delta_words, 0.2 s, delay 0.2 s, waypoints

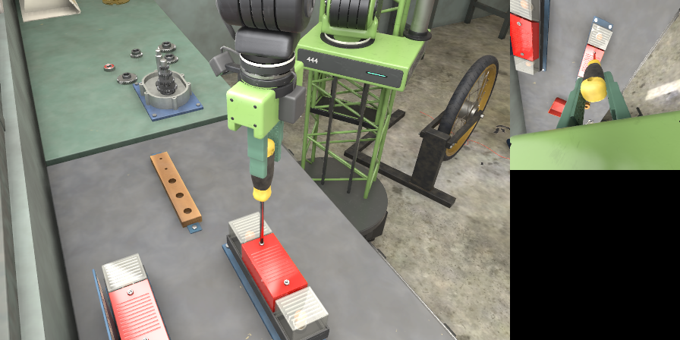R 14 388 473, 0 100 0, 49 0 87, 30. Base. Camera 1566, 0 64 77, 100 0 0

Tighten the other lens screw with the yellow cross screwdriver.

R left 1 down 2 near 1 cw 20 close 9 B500500500
